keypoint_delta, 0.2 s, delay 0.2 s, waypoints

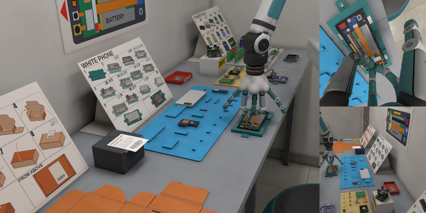R 298 523 1111, 0 100 -1, -31 -1 -95, 2, tips 0 -8 133, 102 -33 138, 7 8 133, -6 7 133, -102 -33 138. Base. Camera 576, -2 39 92, 100 6 0

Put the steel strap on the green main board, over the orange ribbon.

R500492499499499497502500505t500502498i500500500m498498498r503498498l500500500 B500500500
